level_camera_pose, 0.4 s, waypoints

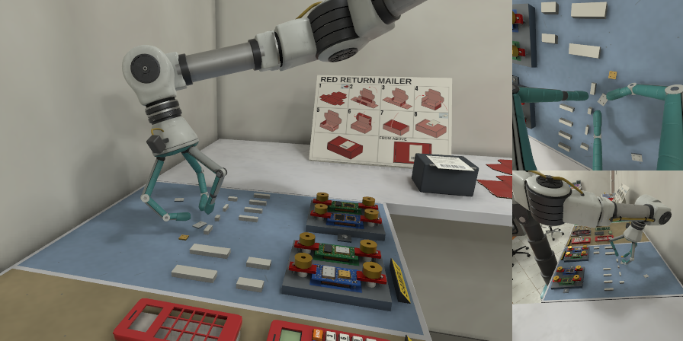R -94 289 581, 31 94 -11, -77 32 55, 34, tips 0 -24 167, 20 12 168, -20 12 168. Base. Camera 298, 0 30 95, 100 -2 0
R477572395531594489423532555034t500500500i500500500m500500500 B500500500

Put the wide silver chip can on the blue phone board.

R478579396522597495420521557034t500501500i499499500m501500500
